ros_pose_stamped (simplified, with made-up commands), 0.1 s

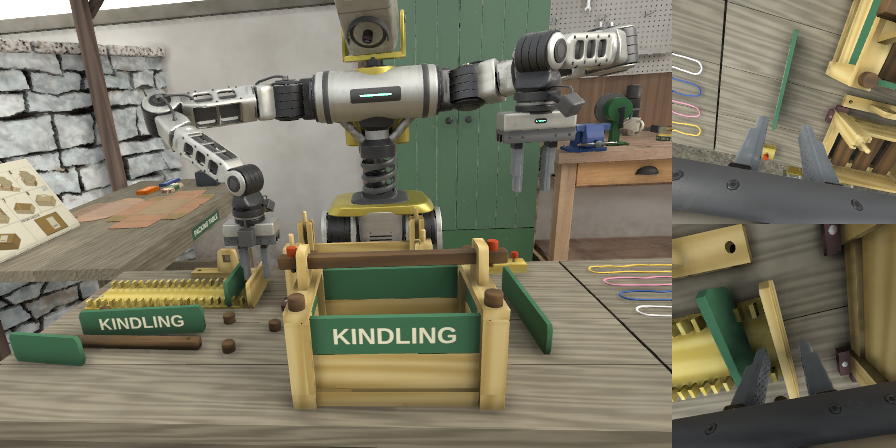R 310 -276 57, -1 0 -100, 1 100 0, 33. L 424 258 257, 0 0 -100, 1 -100 0, 35. Base. Camera 1173 2 433, -95 -10 -30, -9 99 -7
right_pose: {position: {x: 0.3101, y: -0.2756, z: 0.0567}, orientation: {x: -0.007, y: -1.000, z: 0.000, w: 0.003}}
right_gripper: {position: 0.0328}
left_pose: {position: {x: 0.4239, y: 0.2578, z: 0.2574}, orientation: {x: 1.000, y: 0.007, z: 0.001, w: 0.001}}
left_gripper: {position: 0.0345}
base: {forward: 0.0000, left: 0.0000, turn_left: 0.000}

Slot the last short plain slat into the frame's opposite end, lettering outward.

right_pose: {position: {x: 0.3104, y: -0.2757, z: 0.0480}, orientation: {x: -0.006, y: -1.000, z: 0.000, w: 0.001}}
left_pose: {position: {x: 0.4239, y: 0.2577, z: 0.2580}, orientation: {x: 1.000, y: 0.007, z: 0.001, w: 0.001}}
base: {forward: -0.0002, left: 0.0000, turn_left: 0.000}
